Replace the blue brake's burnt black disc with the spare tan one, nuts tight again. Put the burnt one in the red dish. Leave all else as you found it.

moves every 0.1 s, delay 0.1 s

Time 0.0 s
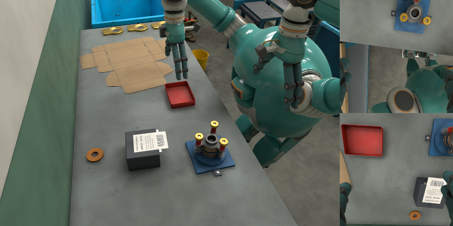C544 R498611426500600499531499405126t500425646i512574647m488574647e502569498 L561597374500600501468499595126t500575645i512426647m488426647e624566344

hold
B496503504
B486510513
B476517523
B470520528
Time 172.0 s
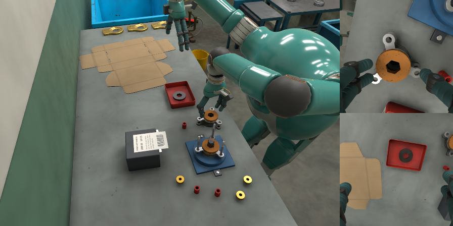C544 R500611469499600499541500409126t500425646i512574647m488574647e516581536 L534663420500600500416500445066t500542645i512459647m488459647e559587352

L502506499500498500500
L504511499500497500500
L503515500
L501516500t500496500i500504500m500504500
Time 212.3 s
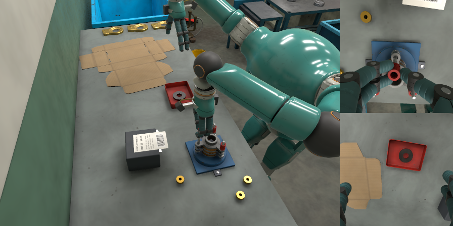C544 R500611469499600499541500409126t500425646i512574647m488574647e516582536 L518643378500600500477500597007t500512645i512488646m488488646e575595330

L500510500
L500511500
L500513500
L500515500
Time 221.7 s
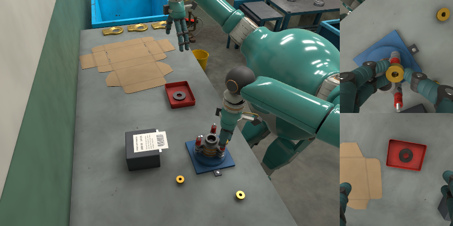C544 R500611469499600499541500409126t500425646i512574647m488574647e516582536 L537649371499600502451501413016t500517645i512484646m488484646e594590321

L500501501499559499500
L500501501500559499500e496506499
L501501501500560499500
L501501501499560500500
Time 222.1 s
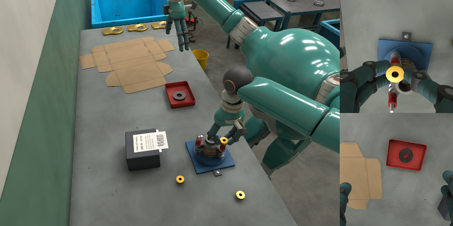C544 R500611469499600499541500409126t500425646i512574647m488574647e516581536 L537649371501600502401501484016t500517645i512484646m488484646e592593320

L501501501499559500500
L502501501499559500500e498505499
L502501500499560500500
L502501500499560499500
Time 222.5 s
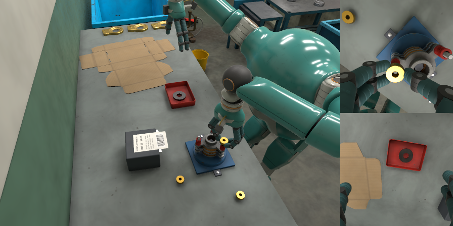C544 R500611469500600499541500409126t500425646i512574647m488574647e516581536 L537649372501600500426500567016t500517645i512484646m488484646e590596320

L502501500499559499500e498505499
L502501500500559499500
L502501499500559500500
L502501499500559500500
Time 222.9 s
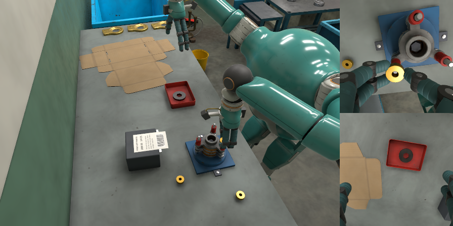C544 R500611469499600499541500409126t500425646i512574647m488574647e516582536 L537649372501600499507500600016t500517645i512483646m488484646e589598320

L501501499499559499500e499507498
L501501499499559499500
L501501499500559499500
L501501498500559499500t500483493i500511496m500513495e500507498
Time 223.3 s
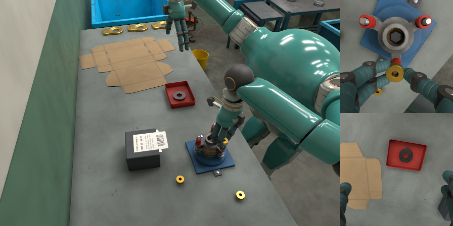C544 R500611469499600499541500409126t500425646i512574647m488574647e516582536 L538649372500600499582501557016t500517645i512483646m488484646e588602319

L500501498500559499500t500494498i500504499m500505499
L500501499500551500500t500501500i500499500m500499500
L500501500500509500500t500502500i500498500m500498500e501499500
L500501500500465500500t500503500i500497500m500497500
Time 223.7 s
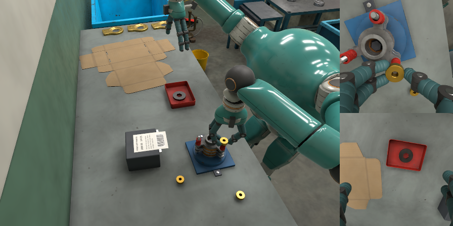C544 R500611469499600499541500409126t500425646i512574647m488574647e516581536 L538649371500600500599500486019t500518645i512482646m488482646e588605318

L500500501500445500500t500504500i500496500m500497500
L500500501501441501500t500506500i500494500m500495500
L499500501501441501500e502491502
L499499500501441501500i500498500
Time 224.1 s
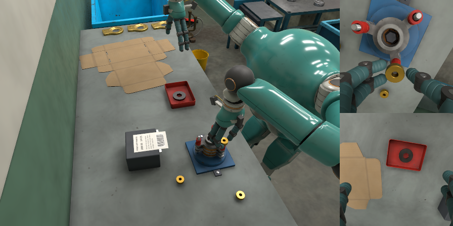C544 R500611469499600499541500409126t500425646i512574647m488574647e516582536 L538649372500600500579500562029t500523645i512477646m488478646e588603318

L499499500500441501500
L499500501500441500500m500499500e501491502
L499500501501441500500
L499499500500441501500
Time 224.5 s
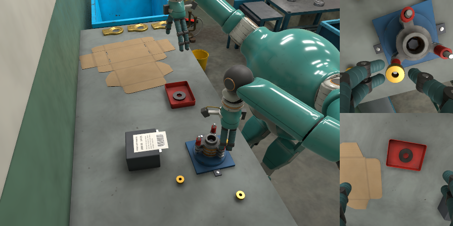C544 R500611469499600499541500409126t500425646i512574647m488574647e516582536 L537649372500600500501500600033t500526645i512476646m488476647e589599319

L499500499500441501500
L499500499501441501500e504492501
L500500499501441501500
L500499500500441500500
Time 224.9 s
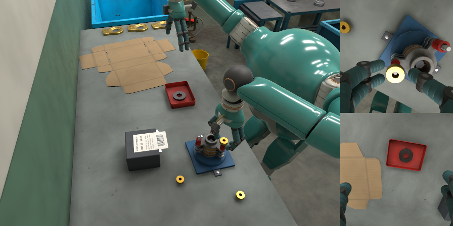C544 R500611469499600499541500409126t500425646i512574647m488574647e516582536 L537649371500600500422500563033t500526645i512476646m488476647e590596320

L500500499500441500500
L500500499500441501500e504490502
L500500499500441501500
L500499499501441501500
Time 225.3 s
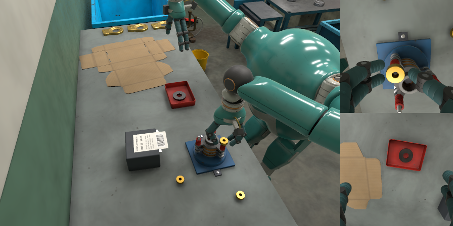C544 R500611469499600499541500409126t500425646i512574647m488574647e516581536 L537649371500600499402499478033t500526645i512476646m488476647e591593321

L501500499501441501500
L501500499501441500500e503491503
L501500500501441500500
L501499500500441501500t500496500i500503500m500504500
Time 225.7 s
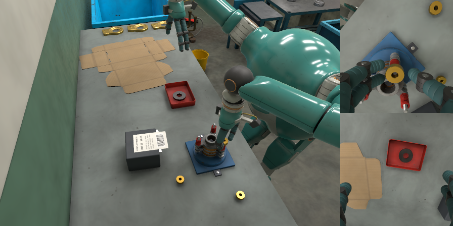C544 R500611469500600499541500409126t500425646i512574647m488574647e516582536 L537649371500600500456500410033t500526645i512476646m488476647e593590321

L501500500500441501500t500491500i500509500m500505500
L501500500500445500500t500496500m500505500
L501500500500466500500t500496500i500504500m500505500e502494502
L500499500500488500500t500497500i500499500m500505500
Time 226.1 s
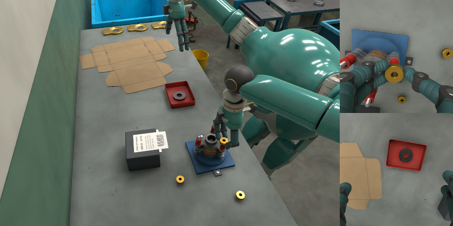C544 R500611469499600499541500409126t500425646i512574647m488574647e516582536 L538649371500600500536499407022t500520645i512482646m488480647e593588322

Lt500498500i500501500m500502500
Lt500492497i500507498m500507497
L500500500500504500500t500485494i500513496m500513495
L499500500500525500500t500481491i500516494m500516493
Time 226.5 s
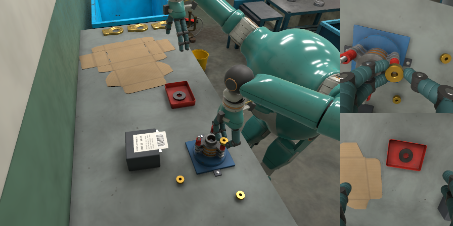C544 R500611469499600499541500409126t500425646i512574647m488574647e516582536 L538648371500600500539500408019t500518645i512482646m488481647e594586322

L499500499500548500500t500486494i500512496m500512496
L499500499500557500500t500485494i500512496m500512496e499507497
L499500500499559500500t500483493i500514495m500514495
L499500501499559500500t500485493i500513495m500513495
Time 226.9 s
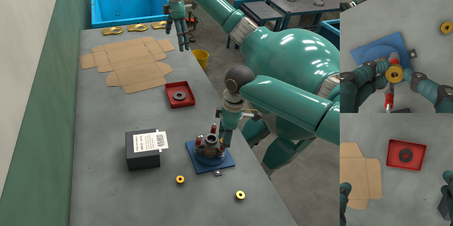C544 R500611469499600499541500409126t500425646i512574647m488574647e516581536 L537648371500600500471500404017t500517645i512483646m488482646e593589321

L499500501500559499500t500485494i500512496m500512496e497505499
L499500501500559499500
L500500502499559500500t500484493i500513495m500513495
L500500502499559500500t500485494i500512496m500512496
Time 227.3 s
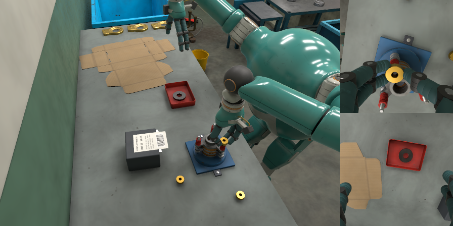C544 R500611469499600499541500409126t500425646i512574647m488574647e516581536 L537649371500600500407500463017t500517645i512484646m488482646e592592321

L500500501499559499500t500484493i500513495e497506499
L501500501500559499500t500482492i500515495m500514495
L501500502500559500500t500483492i500514495m500513495
L502500501499559500500t500484493i500513495e499504499
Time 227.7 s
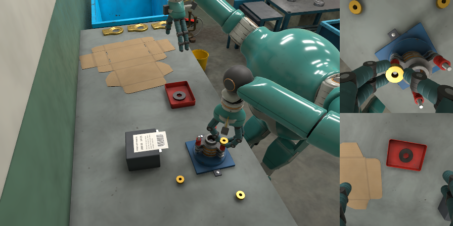C544 R500611469500600499541500409126t500425646i512574647m488574647e516582536 L536649371500600500413499549017t500517645i512484646m488483646e591595320

L502500501499560500500t500482492i500515494m500514495
L502500501499560499500t500479490i500516493m500516494
L502500500499559499500t500478490i500517493
L502500500500559499500e499505499
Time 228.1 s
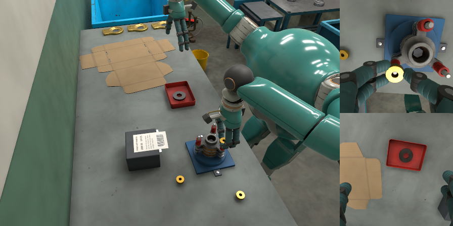C544 R500611469499600499541500409126t500425646i512574647m488574647e516581536 L537649372500600500485500599016t500517645i512484646m488483646e590598319

L502500499500559499500
L502500499499559500500
L502500498499559500500
L502500498499559500500e500507498
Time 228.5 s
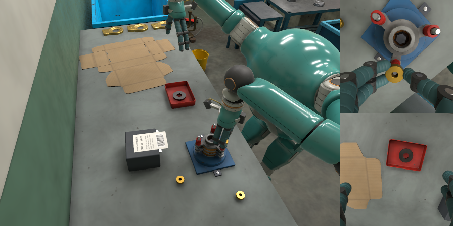C544 R500611469499600499541500409126t500425646i512574647m488574647e516582536 L537649372499600500568500574016t500517645i512484646m488483646e589601319

L501500498499559499500t500484493i500513495m500513496
L501500497499559499500t500494498i500505499m500504499e498505500
L501500497499551500500t500501500i500499500m500499500
L500500498500509500500t500502500i500498500m500498500
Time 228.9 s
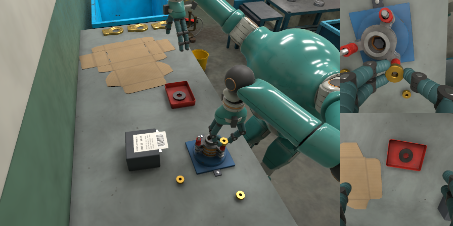C544 R500611469499600499541500409126t500425646i512574647m488574647e516582536 L538649372500600500600500495018t500517645i512483647m488482647e588604318

L500500499500465500500t500503500i500498500m500497500
L500500500500444500500t500504500i500497500m500496500e502492501
L500500501501441500500t500506500i500494500m500496500
L500500501501441501500e503492501
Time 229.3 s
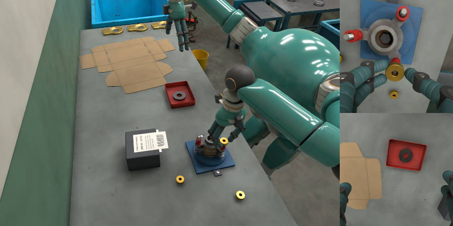C544 R500611469499600499541500409126t500425646i512574647m488574647e516581536 L538649371500600500590500543025t500521645i512480647m488478647e588603318

L499500501500441501500m500498500
L499500500500441500500i500499500e502492501
L499500500501441500500
L499500500501441501500
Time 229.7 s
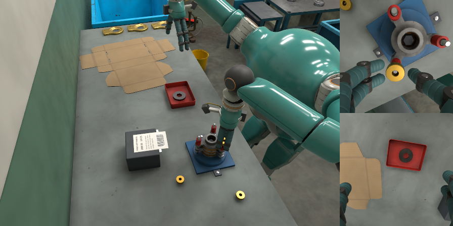C544 R500611469499600499541500409126t500425646i512574647m488574647e516582536 L537649372500600500523500597032t500525645i512475647m488476647e589600319

L499500500501441501500e501492503
L499500500500441500500
L499500500500441500500
L499500499501441501500e503492502
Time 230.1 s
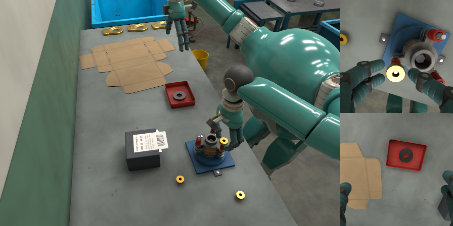C544 R500611469499600499541500409126t500425646i512574647m488574647e516582536 L537649372500600500438500579032t500525645i512475647m488476647e590597320

L500500499501441501500
L500500499501441500500
L500500499500441500500e502492502
L500500499500441500500
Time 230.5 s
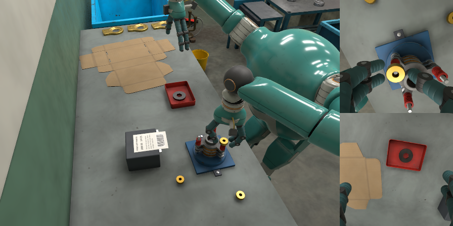C544 R500611469499600499541500409126t500425646i512574647m488574647e516582536 L537649371500600500400500501032t500525645i512475647m488476647e591594320

L500500499501441501500
L501500499501441501500e504492502
L501500499500441500500
L501500500500441500500
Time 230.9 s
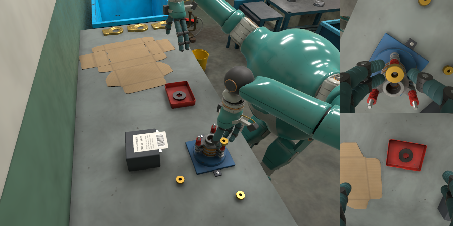C544 R500611469499600499541500409126t500425646i512574647m488574647e516582536 L537649371499600500437500422032t500525645i512475647m488476647e593591321

L501500500501441500500t500497501i500505500m500505500
L501500500501441501500t500491501e504492502
L501500500500445501500t500496500i500505500m500506500
L501500500500466500500t500494500i500506500m500506500
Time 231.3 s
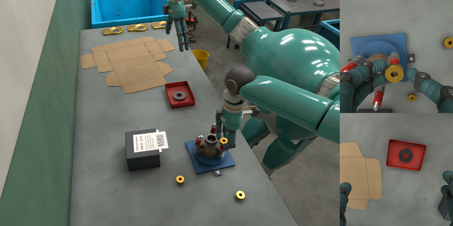C544 R500611469499600499541500409126t500425646i512574647m488574647e516582536 L537649371499600500521500402024t500521646i512479647m488479647e594588322

L500500500501488500500t500498500i500501500m500501500
Lt500493498i500504498m500505498
L500500499500500500500t500487494i500509496m500510496
L500500499500504500500t500483492i500513495m500514494
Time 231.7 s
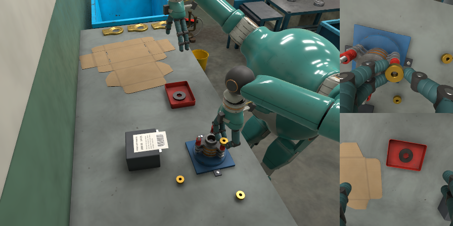C544 R500611469499600499541500409126t500425646i512574647m488574647e516581536 L537649371499600501540501408019t500518646i512481646m488481647e594587322

L499500500500525500500
L499499500499547499500t500484493i500514495m500514495
L499499500499557499500m500514495e496504500
L499499500500559499500t500483493
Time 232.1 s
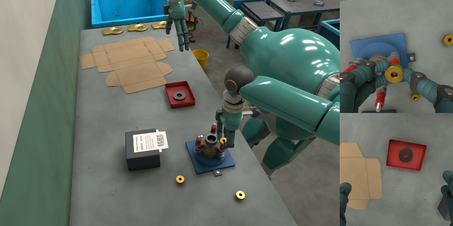C544 R500611469499600499541500409126t500425646i512574647m488574647e516581536 L537649371500600500493500400017t500516645i512483646m488482646e593589321

L499499501500559500500i500514495m500515495
L499500501500559500500t500482492
L500500501499559500500t500481492i500514495e498504499
L500499501499559500500t500481491m500515494
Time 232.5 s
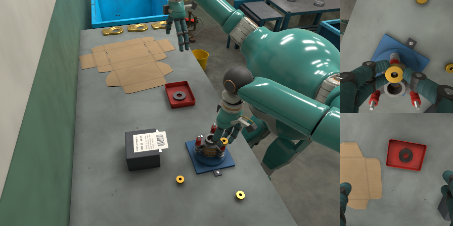C544 R500611469499600499541500409126t500425646i512574647m488574647e516582536 L537649371500600501418500443017t500516645i512483646m488482646e592592321

L500499501499560499500t500480491i500515494m500516494
L501500501500559499500t500478489i500516493m500517493
L501500501500559499500i500516494e498505499
L502499501499559500500
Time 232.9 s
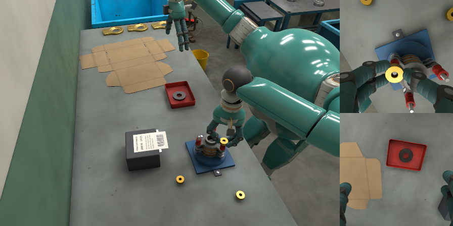C544 R500611469500600499541500409126t500425646i512574647m488574647e516581536 L536649371500600500404500528016t500517645i512483646m488483646e590595320

L502499501499559500500
L502500500500559499500
L502500500500559499500e500505498
L502499499499559499500
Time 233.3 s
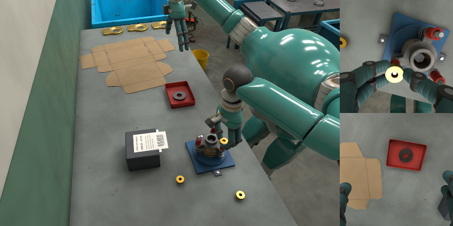C544 R500611469500600499541500409126t500425646i512574647m488574647e516582536 L537649372500600500462500593016t500516645i512483646m488483646e589598320

L502499499499559499500
L502499499500559499500
L502499498500559500500e500505499
L502499498500559500500
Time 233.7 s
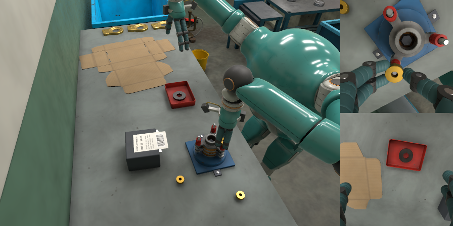C544 R500611469500600499541500409126t500425646i512574647m488574647e516582536 L537649372500600500549500587016t500516645i512483646m488483646e588601319

L501500498500559500500
L501500497499559499500t500483493i500513496m500513496e499506499
L501499497499559499500t500494498i500504499m500504499
L500499498499551499500t500501500i500499500m500499500
